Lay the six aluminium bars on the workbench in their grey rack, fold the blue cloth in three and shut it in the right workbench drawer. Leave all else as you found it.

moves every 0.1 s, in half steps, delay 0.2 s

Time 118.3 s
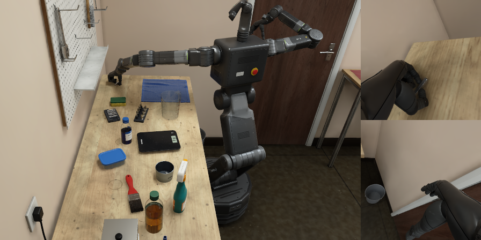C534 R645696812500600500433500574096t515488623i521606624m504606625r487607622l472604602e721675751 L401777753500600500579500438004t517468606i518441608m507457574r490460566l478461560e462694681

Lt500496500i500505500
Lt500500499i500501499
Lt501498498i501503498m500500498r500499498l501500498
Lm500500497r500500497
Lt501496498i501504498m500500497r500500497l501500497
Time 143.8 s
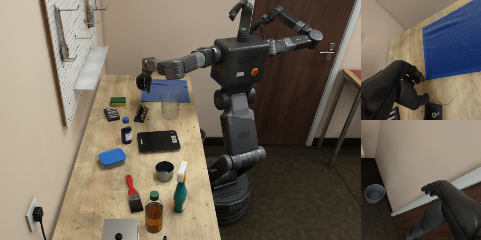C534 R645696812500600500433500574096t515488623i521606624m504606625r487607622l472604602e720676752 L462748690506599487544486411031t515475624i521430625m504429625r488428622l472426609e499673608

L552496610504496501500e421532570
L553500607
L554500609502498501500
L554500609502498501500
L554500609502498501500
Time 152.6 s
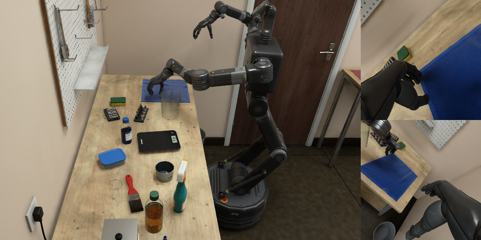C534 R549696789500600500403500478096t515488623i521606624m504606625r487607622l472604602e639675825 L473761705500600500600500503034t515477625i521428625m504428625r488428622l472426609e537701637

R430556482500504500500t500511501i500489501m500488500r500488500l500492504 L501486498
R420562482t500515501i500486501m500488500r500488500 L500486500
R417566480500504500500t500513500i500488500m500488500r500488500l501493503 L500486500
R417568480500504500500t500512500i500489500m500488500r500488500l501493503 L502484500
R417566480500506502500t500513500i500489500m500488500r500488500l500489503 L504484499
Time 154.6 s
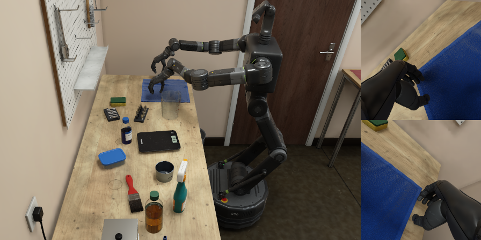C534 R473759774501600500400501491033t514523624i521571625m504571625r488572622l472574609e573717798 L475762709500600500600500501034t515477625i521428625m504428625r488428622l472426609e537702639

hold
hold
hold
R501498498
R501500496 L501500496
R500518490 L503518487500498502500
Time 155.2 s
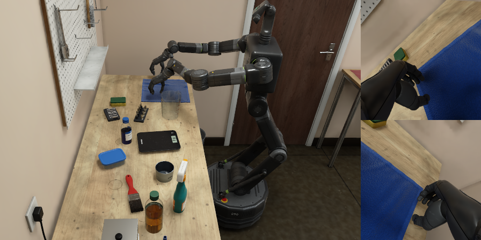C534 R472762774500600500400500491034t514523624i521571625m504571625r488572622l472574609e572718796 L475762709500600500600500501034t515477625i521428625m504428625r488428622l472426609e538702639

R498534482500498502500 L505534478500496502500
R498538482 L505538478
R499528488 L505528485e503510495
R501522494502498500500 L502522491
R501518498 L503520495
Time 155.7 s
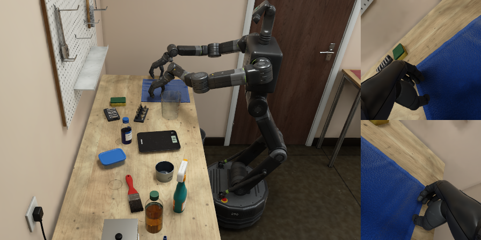C534 R471769771500600500400500490034t514523624i521571625m504571625r488572622l472574609e571721793 L475769706500600500600500503034t515477625i521428625m504428625r488428622l472426609e538706637

R503510497
hold
L501498498
R502498500 L501498498
hold
hold
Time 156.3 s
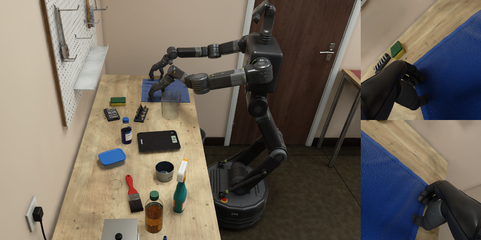C534 R471772771500600501401500489034t514523624i521571625m504571625r488572622l472574609e571722792 L475772705499600500600501503034t515477625i521428625m504428625r488428622l472426609e539707637

R501498498
R501500498 L501502498
R503504497 L501504498
R503506497 L501506498
R501506498 L501506498
R501506498t501499500
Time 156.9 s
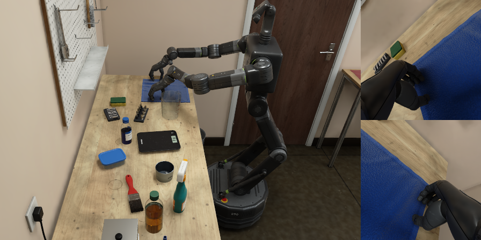C534 R471773771500600501401500489034t514523624i521571625m504571625r488572622l472574609e571722792 L475772705499600500600501503034t515478625i521429625m504429625r488428622l472426609e539707638

R501506498 L501506498
Rm500501501 Lt500501500
Lm499499500
hold
R503508497
L503506497m500499501
Ri500501501
Rt502500501m500502501
Li501500500
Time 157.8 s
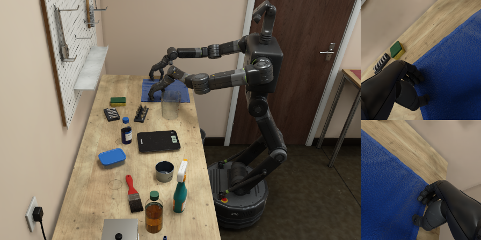C534 R471773771499600501401499489034t514522624i521571626m504571625r488572622l472574609e571722792 L475772706499600500600501503034t515478624i521429625m504429625r488428622l472426609e539707638

Rt501502500i500497500m500498500r500497500l500497500 Lt501498500i501502500m500502500r500503500l500503500
R503508497t501506500i500494500m500495500r500495500l500495500 Lt500495500i500505500m500505500r500505500l500505500
R503506497i500493500r500495500 Lr500505500l500505500
Rt500506500i500493500m500495500r500495500l500495500 Li500505500m500505500r500505500l500505500
Rt500506499i500493499m500495500r500495500l500495500 Lt501495500i500505500m500504500r500505500l500505500
Rt500506499i500493499m500495500r500495500l500495500 Lt501495500i500505500m500504500r500505500l500505500
Rt500506500i500493500m500495500r500495500l500494500 Lt501494500i500505500m500504500r500505500l500505500
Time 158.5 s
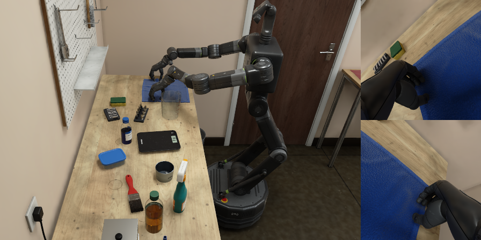C534 R471773771499600501401500489024t515526625i521565626m504566625r488566622l472569609e571722792 L475772706499600500600501503027t514475625i521433625m504434625r488434622l472432609e539707638

Ri500495500m500495500r500495500l500494500 Lt500494500i500505500m500504501r500505500l500506500
Rt501505500i500494500m500495500r500495500l500494500 Lt500494500i500506500m500504501r500506500l501506500
Rt501506499i500493499m500495500r500495500l500494500 L501506496t500493499i500506499m500505500r500506500l501506500
Rt501507499m500495500r500494500l500494500 Lt501493500i500506500m500505500r500506500l500506500
Ri500494499m500495500r500494500l501494500 Lt501493500i500505500m500505500r500506500l500505500
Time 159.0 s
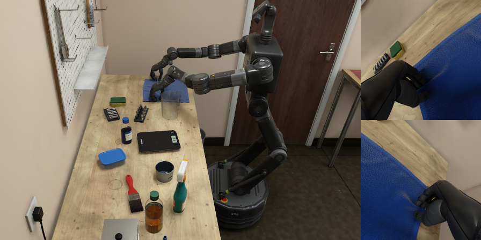C534 R471773771499600501401499489010t514532625i521556626m504558625r488558622l472559609e571722792 L475772706499600500600501502015t514470625i521440626m504440625r488442622l472440609e539707638

Rt500502500i500495499m500495500r500494500l501494500 Lt501498499i500505500m500505500r500506500l500505500
Rt500501500i500494499m500495500r500494500l501495500 Li500507499m500506500r500506500l500505500
Ri500498500m500495500 Li500507499m500506500
R504508499t501508498i499496499m500498499 L503504497i500506498m500506499
Rt502520494i499491497m500496498 Lt500492499m500502499
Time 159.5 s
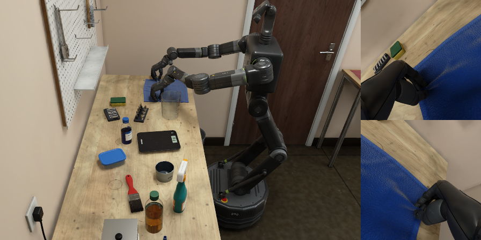C534 R470773771499600501401499489002t515533625i521550626m504551626r487549622l473550610e571722792 L475772706499600500600501502005t515468625i521448626m504448626r487452622l472450610e539707638

Rt503530488i498485493m501494496 L503506497t501481494i499509496m501503497
R504506499t504533486i498483493m501492496 Lt503471489i498514494m501505496
Lt503469487i497517493m501507496
L501506498
Rt504531486i497483492
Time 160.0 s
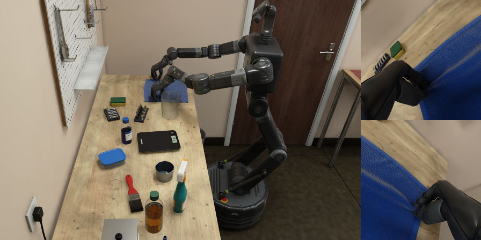C534 R471773771499600501401500489000t515536625i524549625m505550625r488547622l473549610e571722792 L475772706499600500600501503001t516466624i522449626m504450625r488453622l472451609e539707638

Rm500491496 Lt502469487i496516493m500508497
hold
Li496517492
Li499518492
hold
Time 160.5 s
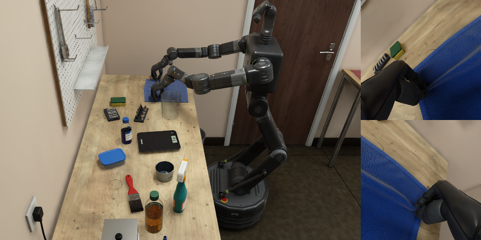C534 R471773771499600500401500489000t514536625i521550625m503550625r488547622l473549610e571722791 L475772706499600500600501502000t515466625i521450626m504451625r488453622l472451609e539707638

Lt503469487m501508496
hold
R504502501 L503502495
R506486501500500500500 L505486497
R513466501 L511466495
R522442499499500502500 L520442497500498502500
R533428500499500504500 L533430498501500504500
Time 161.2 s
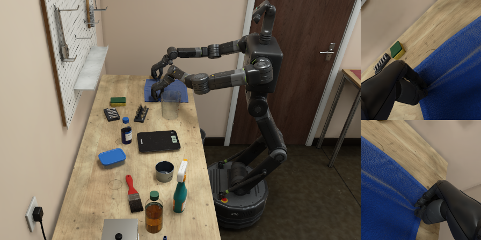C534 R471771771500600500401500489000t514536625i521550625m503550626r488547622l473549610e571722792 L476771706500600500600500503000t515465625i521449626m504451625r488453622l472451609e539707638

R548428501499500506500 L548430501499500506500
R558438503500500508500 L558438503499500506500e493470479
R568450502500500508500 L566450503500500508500
R573462503500500510500 L573462503498500511500
R579478504499500513500 L579478504499500513500
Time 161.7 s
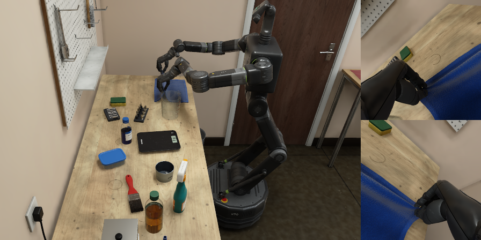C534 R481756772494600500401494489000t514536625i521550625m503550626r488547622l473549610e579719802 L486755706495600500600505503000t515465625i521449626m504451625r488453622l472451609e537701631

R583490505499500515500 L585490505499500515500
R585506505498500517500 L585508505498500517500e502510508
R581520504498500519500 L583520503498500519500
R575536503499500521500 L577536504499500521500
R566548501499500523500 L566548503499500521500
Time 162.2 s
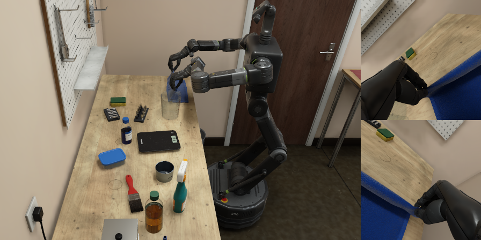C534 R501753774482598499402482490000t514536625i521550626m503550626r488547622l473549610e599717814 L505753708482598499598518503000t515465625i521449626m504451625r488453622l472451609e537701629

R553558500498500525500 L554558502498500525500
R543562498498500525500e564516501 L541562501498500525500e515542536
R531558499497498521500e552528492 L529558501497500523500e514536534
R518546500500498516500e540534485 L516546500498500517500e512530526
R508524500500500510500e522526489 L508524498500500510500e508518515
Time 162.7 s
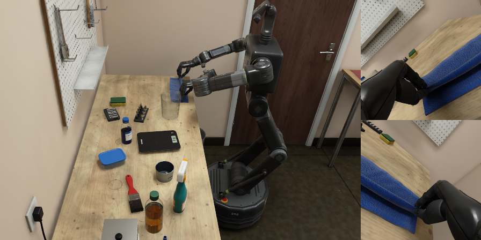C534 R514768774460592497409460490000t514537625i521550626m503550626r488547622l473549610e621719818 L519767709460592497592540502000t515465625i521449626m504451626r488453622l472451609e540712637

R501508498 L503508497
R500500498 L501502498500500500500
hold
L500500498
Rt504526489i498486494m501495496r500503500l499503500 L501498498t503475489i499515493m500505496r500497500l500498500
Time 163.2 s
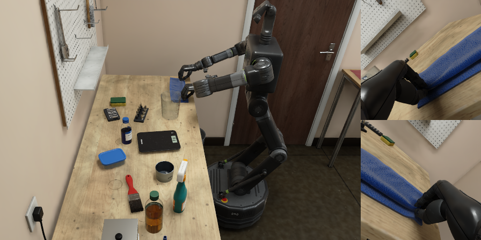C534 R515771774456590497411456490000t514537625i521550626m503550626r488547622l473549610e624722817 L519770709456590497590544502000t515464625i521449626m504450626r488453622l472451609e541714638

R504498499t502509496i500503500m501506499r500508500l496512501 L503498497t501491496i500500499m500494499r499489501l499491501
R506496499t502491499i501516500m501518499r499519501l498520501 L506498499t500508500i500485501m500481501r499480500l499480501
R508494500t502485500i503519501r500520500l500518500 L508496498t500515500i500482500m500484500r500479500l500481500
R510490500t501482501i501520499m500516500 L510492500t500517501i500480499m500484500l501488499
R514488497t500490501i500509499m500508500r501508499l501507499 L512488499t500510500i500491498m500493499r501493499l501493499
R516478498t500494500i500502499m500503500l501504499 L516478498t500505500i500498499l501496499
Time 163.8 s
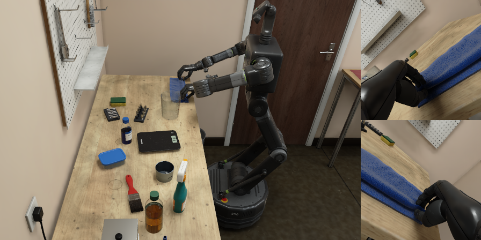C534 R516771775456590497411456490018t515531624i521563626m504565625r487564622l470567610e625722817 L520770709457590497590543502018t515469624i521436627m504435626r487435622l471434610e541714639

R518462500t500496500r500502500 L520466497
R521446509501498494500t500499500 L520454491500504498500t500500501
R523436521502494481500t500501500 L523446484500512492500t500499500l500499500e486462475
R519436530503492470500t500502500 L520450479498522484500e485456454
R515444536502492465500 L515460476497530478500t500499500e487454435
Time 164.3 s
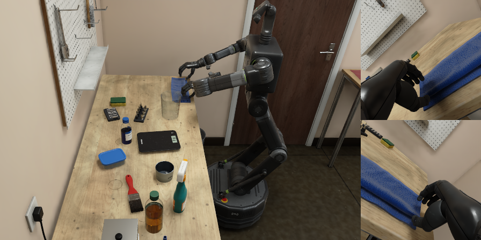C534 R520764775458590497410457490037t515520624i521572625m504571625r488572622l472573609e627714821 L524764709457590497590543501036t515479624i521428625m504428625r488428621l473427609e541713638

R510462526501492469500 L511470475498536474500e492454422
R508478515500496482500 L510470473497538472500e496448415
L511474475498534476500e503458425
R501498498500500498500 L507484486499520486500e503476458
Le501494487
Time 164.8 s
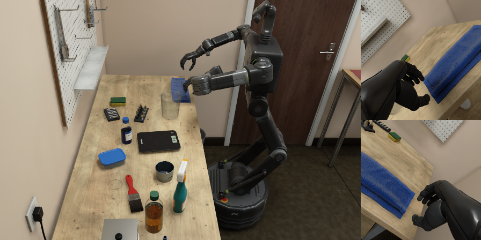C534 R524753783480598497403480484035t515522624i521572625m504571625r488572622l472574609e624695826 L529755704475597504594525476035t515478624i521428625m504428625r488428621l472426609e538701622

hold
hold
hold
B494502503
B482507508
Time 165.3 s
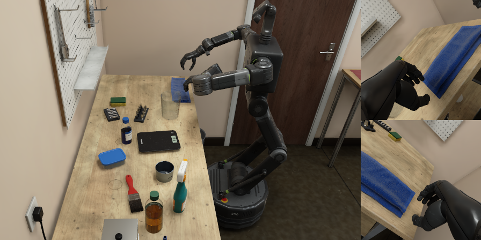C534 R524753783481598497403480484035t515522624i521572625m504571625r488572622l472574609e624695826 L530753702481598506593519468035t515478624i521428625m504428625r488428621l472426609e538698616

B469512514
B458516519
B450519523
B445521525
B445521525
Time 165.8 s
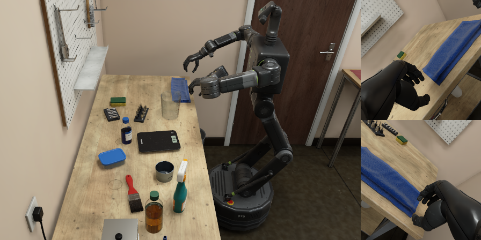C534 R532753773481598496404481480035t515522624i521572625m504571625r488572622l472574609e631694820 L540753693481598505594519472035t515478624i521428625m504428625r488428621l472426609e553698607

B446520525
B452518522
B462515518
B474510512
B487505506
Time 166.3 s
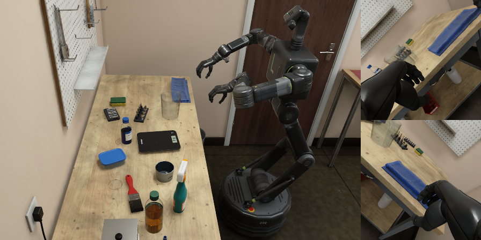C534 R554753751481598494406480471035t515522624i521572625m504571625r488572622l472574609e647695807 L570753672481598503596520481035t515478624i521428625m504428625r488428621l472426609e589698589

hold
hold
hold
R506496498
hold
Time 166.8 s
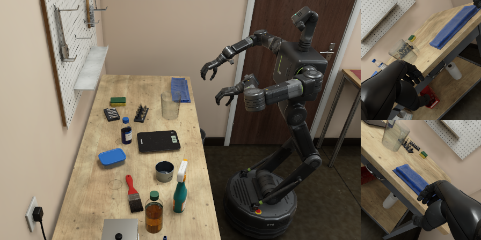C534 R558753746482598494407480469035t515522624i521572625m504571625r488572622l472574609e651696804 L576753668481598503597519483035t515478624i521428625m504428625r488428621l472426609e599698584

hold
hold
hold
hold
hold
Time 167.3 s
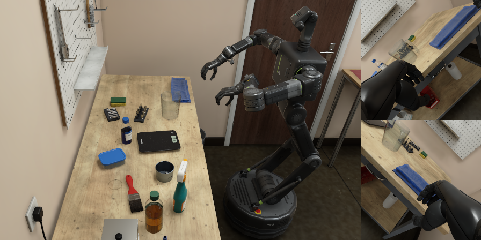C534 R559753746481598494407480469035t515522624i521572625m504571625r488572622l472574609e651695805 L577753668481598503597520483035t515478624i521428625m504428625r488428621l472426609e599698584

R501498492504498500500t500499500i500501500m500502500r500502500l500502500 L502498496
R505504460518488501500t500494500i500506500m500506500r500506500l500507500 L501492486
R508510423536478503500r500506500 L498486474
R508514393550468504500 L495482464500498498500
R509516379558462504500 L495480458
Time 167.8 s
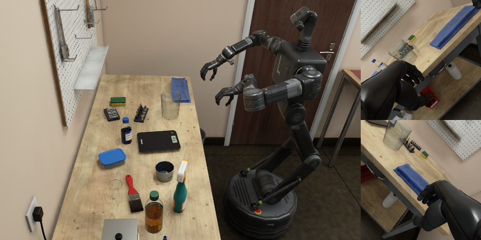C534 R559754744482598498408482465038t515520624i521573625m504574625r488574622l472576609e650698804 L577753667481598503597519483035t515478624i521428625m504428625r488428621l472426609e599698583

R511526375562460503500 L496478454500498496500
R513534379563462505500 L494476452e521476454
R517550384563460505500 L494474452e522468452
R520560392563460505500 L496474452500500498500e526474452
R520570400560462503500 L496474452500498496500e528476452
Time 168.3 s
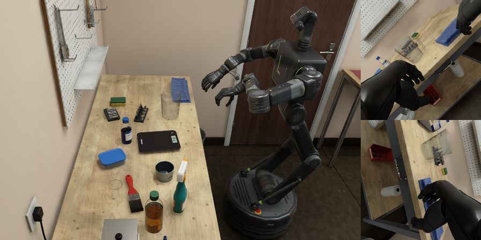C534 R561760718473589537424504435047t515516624i521578625m504577625r488578622l472580609e628725784 L575748657483598502597518484035t515478624i521428625m504428625r488428621l472426609e603694573

R521576402560460503500 L496474450
R515578411560460503500 L494474450500498498500
R510576423558458504500 L496476452
R504564446554452502500e471504436 L494474452500498496500
R498546472548446500500e474488470 L496474454
